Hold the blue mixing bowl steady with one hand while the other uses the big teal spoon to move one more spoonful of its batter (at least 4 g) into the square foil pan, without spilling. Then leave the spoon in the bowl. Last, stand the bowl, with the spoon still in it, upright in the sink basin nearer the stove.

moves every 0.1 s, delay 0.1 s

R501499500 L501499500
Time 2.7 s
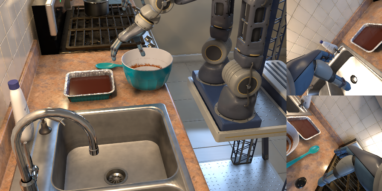C534 R490618609500600500401500486081t513490603i518589604m503590605r489590602e581561569 L488621486500600500599500514080t513510603i518411604m503411605r489410602e593561500

Rm500499500
Ri498500500m500484499r500491501
Ri496500500m500463488r500464495
Ri496500500m501452468r502446473
Ri497500500m502462463r502455456
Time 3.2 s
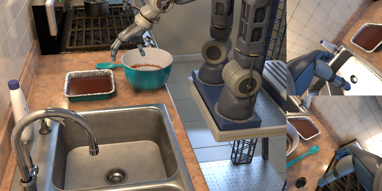C534 R490618609500600500401500486074t513490603i515589604m503564600r489568602e581561570 L488621486500600500599500514080t513510603i518411604m503411605r489410602e593561500

Rm502482471r502477459
hold
Rm500498494r500500493
Rt500501500i500499500m500500496r500500497 Lt500499500i500501500m500501500r500501500
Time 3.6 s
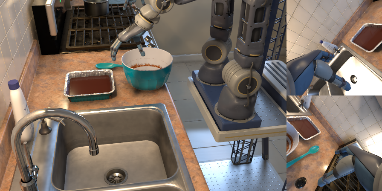C534 R490618609500600500401500486061t513490603i513589604m505537566r491533558e581561570 L488621486500600500599500514080t513510603i518411604m503411605r489410602e593561500

R502500500500501500500t500504501i500496501 L503500502500502501500
R501502499500503500500t500510503i500490503m500500497r500500497 L505501504500505501500i500502501
R500504497500507500500t500508502i500493502r500500498 L508503508501509501500t500498501m500502500r500502500
R500506496500510501500t500504501i500497501m500500499r500500499 L511506513501514502500i500502501m500501500r500501500
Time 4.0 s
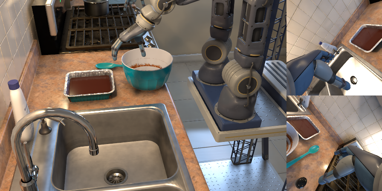C534 R490619608500600500401500489052t513495605i513583606m505536562r491534555e581561569 L489621488499600500600501509080t513509603i518412605m503411605r489411602e594561500

R500507496500512501500t500498499i500502499r500500501 L513506516501517502500t500493502i500504501r500504500
R500507496500512500500t500497499m500500501 L514507516501518502500t500484503i500508502m500503501r500506500
R500507496500512500500t500503501i500499500 L514507516501518502500t500496500i500504500m500505500r500505500
R500508496500512500500t500523501i500481501m500500499r500501498 L513507516501518502500t500499499i500503499r500504500
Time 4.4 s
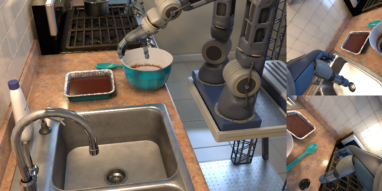C534 R489623606500600500400500507050t513496605i513580607m505536562r491534555e584561568 L494625495497600502599504484071t513500606i518418606m503414606r490416602e598561499

R500508496500512500500t499503497i499501498m500501500r501500500 L513507516501518502500t500503499i500501499m500504500r500503500
R499508495500512500500t500498496 L514508516501518502500i500499500m500501500r500505500
R499508495500513500500t500492493m500500501r500500501 L514507516501518503500t500484501i500508501m500506500
R500508496500513500500t500497495i500503493 L513507516501518502500t500497500i500504500m500505500r500504500
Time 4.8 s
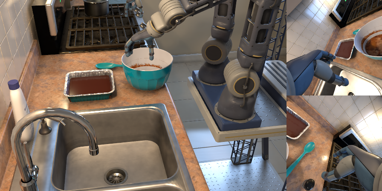C534 R488627604500600500403500525042t513502603i513577606m505537562r492534555e585561566 L499628502494600505590507458070t513501605i518419606m503418605r490421602e601562497

R500508496500512500500t500502494i500498493 L513507516501518502500t500499499i500503499r500503500
R500508496500512500500t500503496i500497494 L513507516501519502500t500503499i500501499m500505500r500503500
R500508496500512500500t500504495i500497494 L514507516501519502500t500500499i500503500m500505500r500504500
R499507496500512500500t500507499i500494500m500500499 L513508516501518502500t500497500i500503500m500501500r500505500
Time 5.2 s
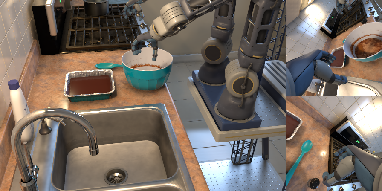C534 R488630603500600500410500543040t513504597i513575599m505537562r492534555e585561565 L504632509493599508575511435059t513497605i518425605m504424605r490425602e601562496

R499507496500513500500t501517497i502483498m500500497r500500498 L512509516501518502500t501482499i500511500m500504500
R500508496500513501500t500504498i500496497m500499500r500499500 L512510516501518501500t500496500i500504500m500505500r500503500
R500508496500512501500t500508499i501491497m500500499r500500499 L511513516501518501500t500498500i500503500r500503500
R500508495500512500500t499493498i499506495m500500502r500500501 L510515516501518501500t499503500i500501500m500501500r500501500
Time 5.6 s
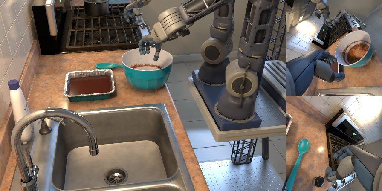C534 R487634601500600500419500559023t513515594i513564596m505536561r492534554e584561564 L508636517493599511554513417043t513487605i518432605m504429605r490429602e598561496

R500508496500513500500t500496496i500503496 L509517516500518500500t500498500i500502500m500500499r500503500
R499508496500513500500i500502497r500500501 L508518516500517500500t500487498i500507499m500502499
R499506496500510500500t500501498i500498499 L507516514500515500500t500495500i500503500m500503500
R500504498500507500500t500504499 L505511510500511500500t501485497i500509499m500507500
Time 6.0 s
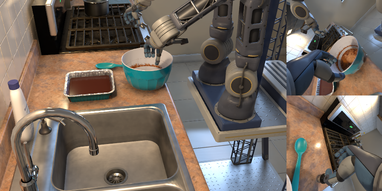C534 R487638599500600500431500573029t513510591i513567591m505536562r491534555e581561564 L512644524496599513530514406037t513483604i518436605m504431605r490432602e590561497

R501502499500505500500t501509499i501493498m500500498r500500499 L503506506500506500500t500507501i500497501m500502501
Rt501515497i502487496m500500497r500500497 Li500496500
Rt500503500i500496499m500500499r500500499 L502499500m500498500
Rt500496501i499505502m500500501r500500501
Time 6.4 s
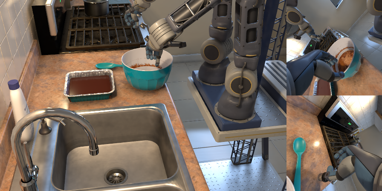C534 R486639599500600501436500577013t514521589i515557589m505537560r492534554e579561565 L512646526497599514523514404038t513485605i518435605m504434606r490432602e586562499

Rm500500502
hold
Ri500502500
R503498500
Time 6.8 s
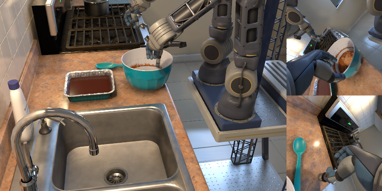C534 R486639599500600501436500576023t513515591i513564592m505536562r491534555e579561565 L513646526497599514523514404042t513488605i518433605m504433605r490432602e586562499

L502498500
hold
hold
L501500500
L500504501
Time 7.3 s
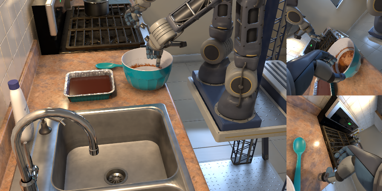C534 R487639599500600501436500576024t514514591i513565592m505537562r491534555e580561565 L513646526497599514523514404042t513488605i518433605m504433605r490432602e586562499

L500508502t500499499i500501500m500501500r500502500
L500514503
L500519503t500498500r500503500
L500520502t500489499i500505500m500502500
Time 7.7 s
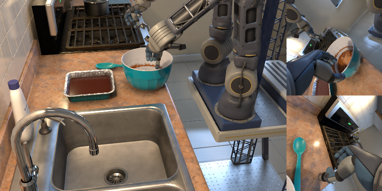C534 R487639599500600501436500576024t514514591i513565592m505537562r491534555e579561565 L512650527497599514523514404041t513487604i518434605m504434605r490434602e583562499

L500518501t500496500m500504500r500504500
L501517500t500493499m500503500
L501516500t501484496i500510498m500507499r500503500
L501512500t500497500i500502500m500501500
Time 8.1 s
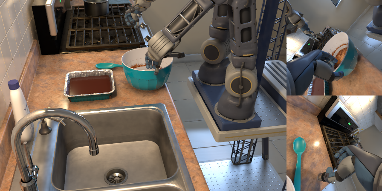C534 R487639599500600501436500576024t514514591i513565592m505537562r491534555e579561565 L512658527497599514523514404031t513481604i518438605m504437605r490437602e577563501

L502508500t501488497i500508498m500504499
Lt499510502i500496501m500499500
hold
Lm500499501
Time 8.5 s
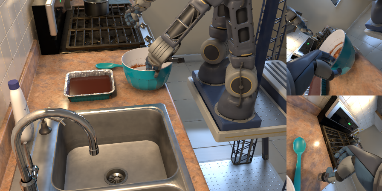C534 R487639599500600501436500576024t514514591i513565592m505537562r491534555e580561565 L512663527497599514523514404016t513472602i518445604m504440604r490439602e574563502

Lt500498501i500503501m500504501r500505500
Lt500496500i500504500
Lt500495500i500505500m500505500r500505500
Lt500496500i500506500m500506500r500505500
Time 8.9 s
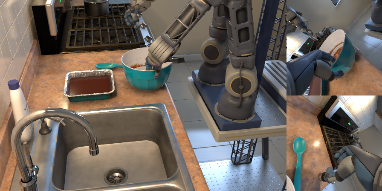C534 R487639599500600501436500576024t514514591i513565592m505537562r491534555e579561565 L512663527497599514523514404023t513478604i518443606m504442605r490442602e574563502

Lm500505500r500505500
Lt500497500i500505500m500505500r500505500
Lt500496500i500506500m500506500r500505500
Lt500496500i500506500m500505500r500505500
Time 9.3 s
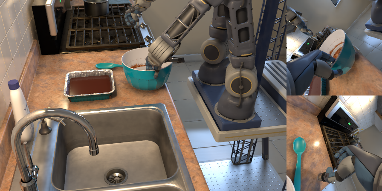C534 R487639599500600501436500576024t514514591i513565592m505537562r491534555e579561565 L512663527497599514523514404013t513474604i518448606m504448605r490448602e574563502

Lt500496500i500506500m500506500r500505500
Lt500496500i500507499m500506499r500505500
Lt500496500i500502499m500506499
L501500500t500496500m500501499r500500499
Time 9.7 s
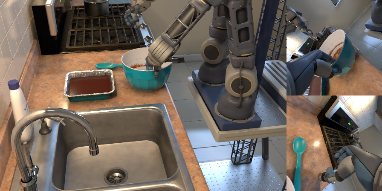C534 R487639599500600501436500576024t514514591i513565592m505537562r491534555e579561565 L512662527497599514523514404003t513470604i518454606m504454606r490453603e574563502

Lt500499500i500502500r500501500
Lt501486494i499511496m500504498r500502499
Lt503473486i498519492m500509496r500503499
Lt505466479i498523487m501512494r501506497
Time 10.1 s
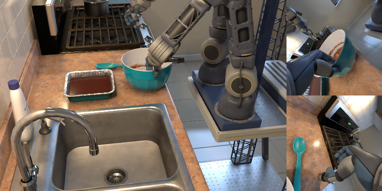C534 R487639599500600501436500576024t514514591i513565592m505537562r491534555e579561565 L512663527497599514523514404000t513468604i518455606m504455605r490454602e574563502

Lm501510494
L501498498500499500500t505466479i497523487m502510494
L501498494500497500500i498522488m503510495r500504498
L500498488499494500500
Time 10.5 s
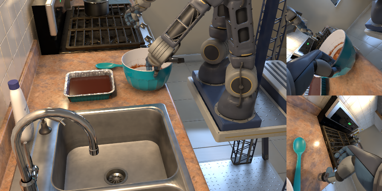C534 R487639599500600501436500576024t514514591i513565592m505537562r491534555e579561565 L512663527497599514523514404000t513467604i517457605m502458604r490455601e574563502

L499497482499491500500
R501501499499501500500 L499495480498490499500
R501503498500503500500 L499491483496491499500
R501507497500506501500 L498488488493493498500
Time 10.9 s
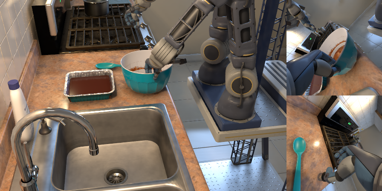C534 R487639598500600500436500577024t514514591i513565592m505537562r491534555e579561565 L512662520496599512534512407000t512467604i518458605m502457605r489454602e577563500

R501511496500510501500 L498485492491495496500
R501514495500512500500 L499483495490496495500
R501515495500513500500 L499482497490496495500
R502515494500513500500 L498483498490496495500
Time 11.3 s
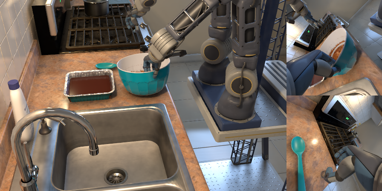C534 R487644597500600500447500585024t514514591i513565592m505537562r491534555e576562567 L511657516502600499542499409000t512467604i518458605m502457605r489454602e583562499

R502515495500513500500 L497484500490497495500
R501515495500513500500 L496485501490498495500
R501515494500513500500 L496485503490498495500
R501515494500513500500 L496485504490498495500
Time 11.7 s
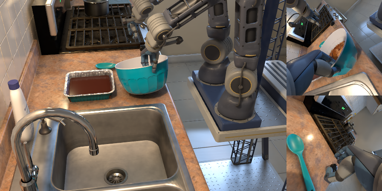C534 R487651594500600500465500594024t514514591i513565592m505537562r491534555e569563570 L509650515510598485544482412000t512467604i518458605m502457605r489454602e585562499

R501515495500512500500 L496486505490498495500
R501516495500511500500 L495487505490498495500m502512493r501506497
R502517495500511500500 L495488507490499495500
R502518494500509500500i500499500 L494489507490500494500
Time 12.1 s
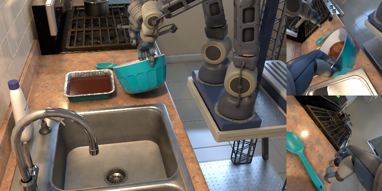C534 R487658592500600500483500598024t514514591i513565592m505537562r491534555e561564573 L507644516519594471544465417000t512467604i518457605m503457605r489454602e583562501

R502520494500508500500e480507509 L494489508490500494500
R501521494500507500500 L495490507491500495500
R502521494500506500500 L497492505494500497500
R502518494500504500500t500501500 L499495503497500499500
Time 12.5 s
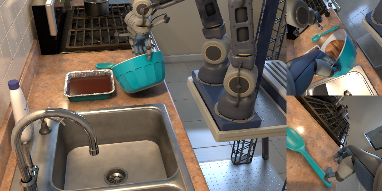C534 R487667590500600500496500600023t514514591i513564592m505537562r491534555e552567576 L504640519527586458540450423000t513467604i518457605m505457605r489454602e576563505

R502513496500503500500
R501507498
hold
hold
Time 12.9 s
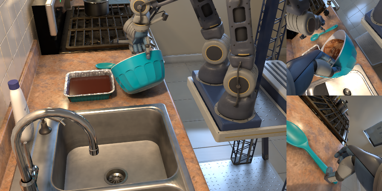C534 R488673588500600500500500600023t514515591i514564592m505537562r491534555e546570577 L504639520528585455540447425000t513467604i518457605m505457605r489455601e575563505

hold
hold
hold
hold
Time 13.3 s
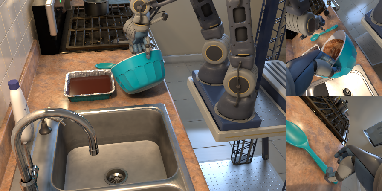C534 R488673588500600500500500600023t514515591i513564592m505537562r491534555e546570577 L504639520528585455540447425000t513467604i518457605m505457605r489455601e575563505

hold
hold
hold
hold
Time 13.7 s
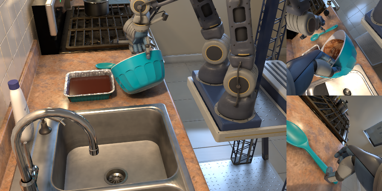C534 R488673588500600500500500600023t514515591i514564592m505537562r491534555e546570577 L504639520528585455540447425000t513467604i518457605m505457605r489455601e575563505

hold
hold
hold
hold
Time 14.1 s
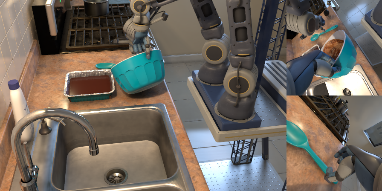C534 R488673588500600500500500600023t514515591i513564592m505537562r491534555e546570577 L504639520528585455540447425000t513467604i518457605m505457605r489455601e575563505

R501504500
R501510500
R501518500500501500500
R501523500
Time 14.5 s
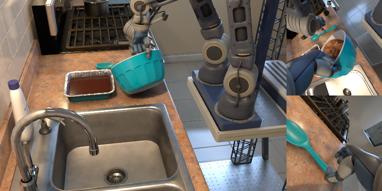C534 R488675588500600500500500600023t514515591i514564592m505537562r491534555e545571578 L504639520528585455540447425000t513467604i518457605m505457605r489455601e575563505

R501520499
R501515499
R501512500
R501510501
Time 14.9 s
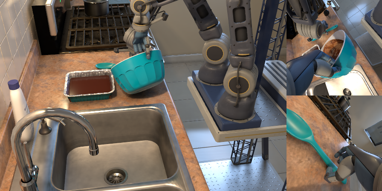C534 R488684587500600501501499600023t514515591i513564592m505537562r491534555e538574579 L504639520528585455540447425000t513467604i518457605m505458605r489455601e575563505

R501507500e494505505
R501504500
hold
Lt504467480
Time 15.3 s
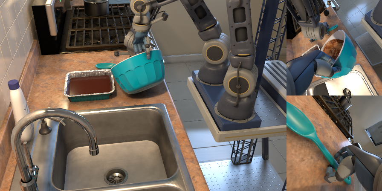C534 R488688588500600500501500600023t514515591i513564592m505537562r491534555e535577580 L504639520528585455540447425000t513467604i518457605m505458605r489455601e575563505

hold
hold
R501501500
R501503500
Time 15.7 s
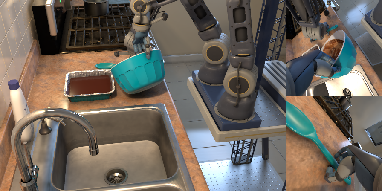C534 R488688588500600500501500600023t514515591i513564592m505537562r491534555e535577580 L504639520528585455540447425000t513467604i518457605m505458605r489455601e575563505

hold
R501500500
hold
hold
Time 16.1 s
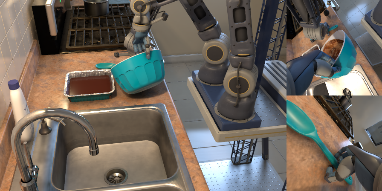C534 R488689588500600500501500600023t514515591i514564592m505537562r491534555e534577580 L504639520528585455540447425000t513467604i518457605m505458605r489455601e575563505

R501501500
R501503500
hold
hold
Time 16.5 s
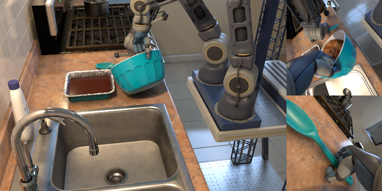C534 R488690588500600501501499600023t514515591i513564591m505537562r491534555e534577580 L504639520528585455540448425000t513467604i518457606m505458605r489455601e575563505

hold
R501499500
R501497500t500504500i500495501
hold
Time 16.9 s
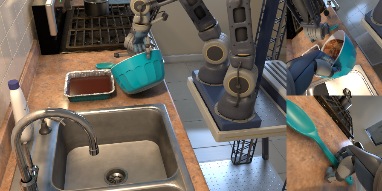C534 R488689588500600501501499600023t514515591i513564591m505537562r491534555e534577580 L504639520528585455540447425000t513467604i518457605m505458605r489455601e575563505

Ri501495500
Rt501503500i501495500
Ri501495500
Rt501502500i501495500
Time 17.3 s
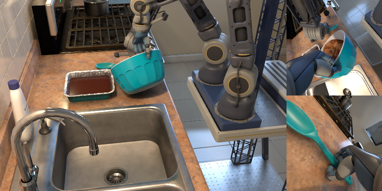C534 R488689588500600500501500600016t514519591i514558592m505537562r491534555e534577580 L504639520528585455540447425000t513467604i518457605m505458605r489455601e575563505

Rt500503500i500495500
Rt500503500i500495500
Rt500504500i500495500
Rt500500499i501498498
